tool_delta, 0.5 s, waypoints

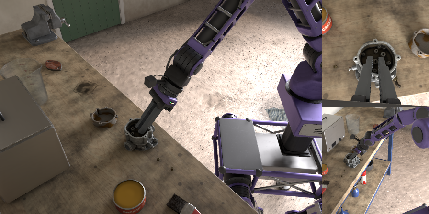R -61 590 547, -55 78 -28, -46 -1 89, 11. Camera 1548, 0 68 73, 100 0 0

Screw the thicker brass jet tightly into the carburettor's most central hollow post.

R503500492499499500506
